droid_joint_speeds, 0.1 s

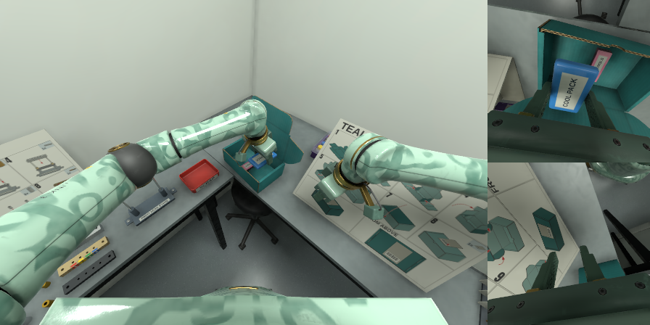R joints 72 61 -82 135 95 -104 76, 370 -234 134, 21 0 -98, -49 87 -11, 37. L joints 72 3 -75 72 86 -92 43, 533 -70 114, 22 -24 -95, 76 65 1, 56. Torso joints 391. Base. Head 0 50. Camera 126 0 564, 64 0 -77, 0 -100 0

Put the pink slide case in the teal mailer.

[0.00, -0.01, 0.00, -0.02, 0.00, 0.00, -0.01, 0.66, -0.34, -0.06, -0.09, -0.32, -0.43, 0.47, -0.38, 0.53, 0.000, 0.000, 0.000, 0.00, 0.00, 0.00]
